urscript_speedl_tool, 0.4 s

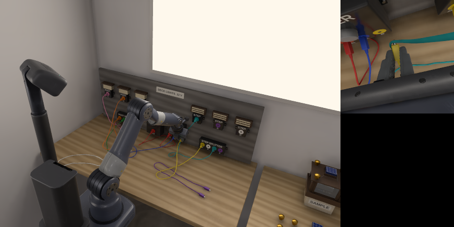R 109 943 1347, 22 88 42, 89 0 -45, 12. Base. Camera 1037, 2 49 87, 100 -4 0

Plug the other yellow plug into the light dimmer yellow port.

speedl(in_tool([0.008, -0.061, 0.069, 0.01, 0.01, 0.01]), a=5)
rq_move(255)
set_base([0.000, 0.000, 0.000])
